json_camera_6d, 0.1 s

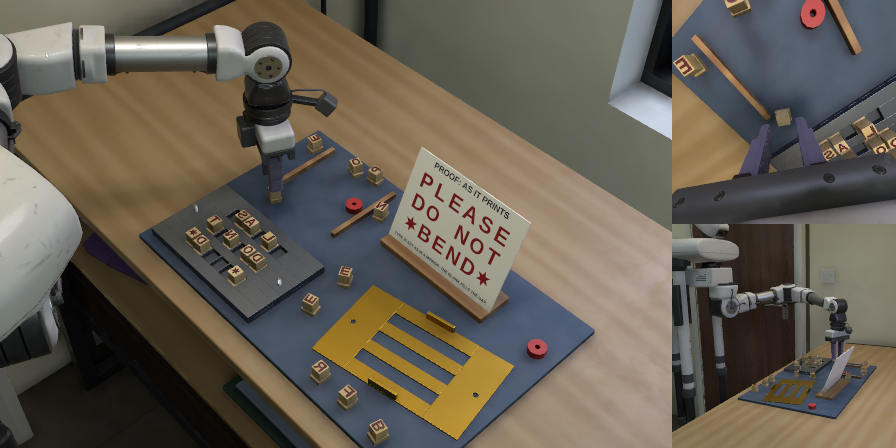R -96 -73 1435, 0 70 71, 30 68 -67, 30. Base. Camera 1036, 0 -70 -72
{"arm": {"position": [-0.096, -0.073, 1.435], "rotation": [0.954, -0.211, 0.212, 0.299, 0.679, -0.671], "gripper": 0.030}, "base": [0.000, 0.000, 0.000]}

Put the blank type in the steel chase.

{"arm": {"position": [-0.095, -0.071, 1.440], "rotation": [0.948, -0.226, 0.224, 0.318, 0.674, -0.666], "gripper": 0.030}, "base": [0.000, 0.000, 0.000]}
